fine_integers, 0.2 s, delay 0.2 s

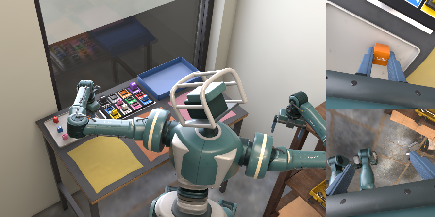R 327 -320 153, 0 0 -100, -1 -100 0, 110. L 224 620 36, 1 0 -100, -41 -91 0, 27. Base. Camera -1021 -112 1493, 69 19 -70, 30 -95 3
32745,-32045,15293,-31373,124,-22,11000,22387,61970,3609,-30682,6651,-171,2675,0,0,0

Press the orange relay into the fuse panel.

32739,-32058,15291,-31370,124,-23,11000,23054,61751,8303,-30806,5965,-193,0,3,-6,1
